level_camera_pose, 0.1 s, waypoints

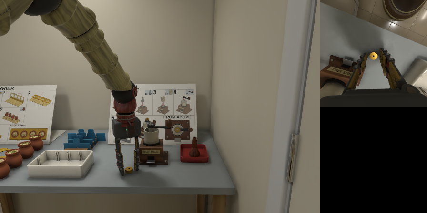R -122 418 772, 0 100 0, -94 0 -35, 41. Camera 444, 0 25 97, 100 2 0
R470605443500600500406500465041

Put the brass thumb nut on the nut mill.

R470605443500600500406500465018
